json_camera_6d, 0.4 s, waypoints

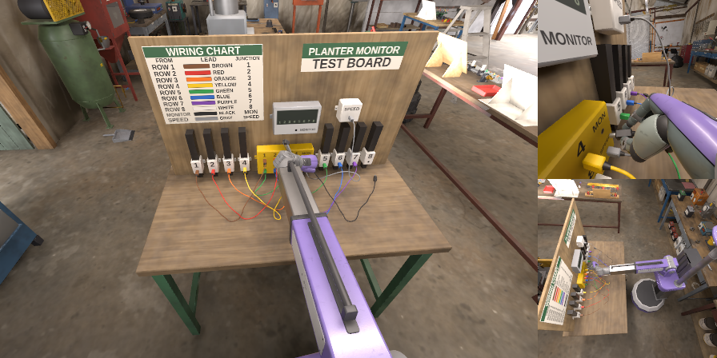R 181 -77 1132, 7 8 99, 100 -8 -6, 0, tips 9 39 121, 17 61 122, 7 33 70, -8 29 63, -17 31 56. Base. Camera 1692, 0 -74 -67
{"arm": {"position": [0.181, -0.077, 1.132], "rotation": [-0.073, -0.994, 0.081, 0.995, -0.078, -0.061], "gripper": 0.000, "thumb": [0.009, 0.039, 0.121], "index": [0.017, 0.061, 0.122], "middle": [0.007, 0.033, 0.070], "ring": [-0.008, 0.029, 0.063], "little": [-0.017, 0.031, 0.056]}, "base": [0.000, 0.000, 0.000]}

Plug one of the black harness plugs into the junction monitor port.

{"arm": {"position": [0.180, -0.080, 1.137], "rotation": [-0.074, -0.994, 0.081, 0.995, -0.079, -0.061], "gripper": 0.000, "thumb": [0.020, 0.059, 0.112], "index": [0.020, 0.041, 0.116], "middle": [0.007, 0.032, 0.069], "ring": [-0.009, 0.029, 0.062], "little": [-0.016, 0.031, 0.056]}, "base": [0.000, 0.000, 0.000]}
